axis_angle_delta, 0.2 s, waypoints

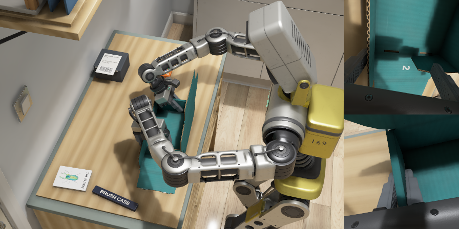R 435 -124 37, -60 -4 -80, -7 100 1, 14. L 468 98 71, -22 0 -98, -98 -1 22, 101. Base. Camera 146 1032 1452, 17 -61 -78, -96 -27 0

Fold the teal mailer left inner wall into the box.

right position: 0.0 0.1 -0.6; rotation: 0.66 0.52 -0.54 0.2; gripper: 2.4
left position: -0.1 -0.1 -0.6; rotation: -0.06 -0.99 0.14 0.7
base: 0.0 0.0 0.0
